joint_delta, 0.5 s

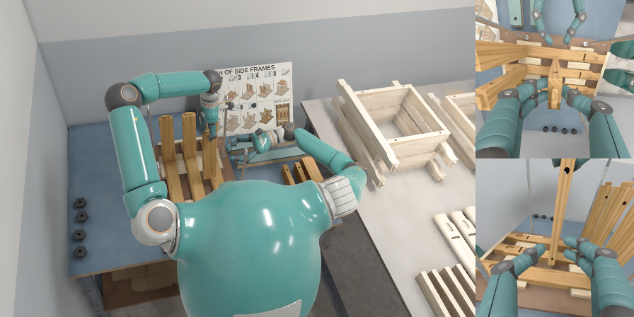R joints 40 47 -37 87 131 -61 -4, 447 -75 201, -6 97 -24, 98 10 17, 28, tips 0 -23 145, 12 22 147, -12 21 146. L joints 123 38 -102 91 120 -71 71, 445 11 318, 0 -1 -100, -100 -5 0, 13, tips 0 15 145, 12 -15 146, -12 -15 146. Torso joints 484. Base. Camera -523 226 1360, 62 -21 -76, -25 -97 7

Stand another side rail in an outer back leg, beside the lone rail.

R613621410603277417455499t500500500i500499500m500499500 L554571486679484542584487t500478489i500517493m500518492 B500500500
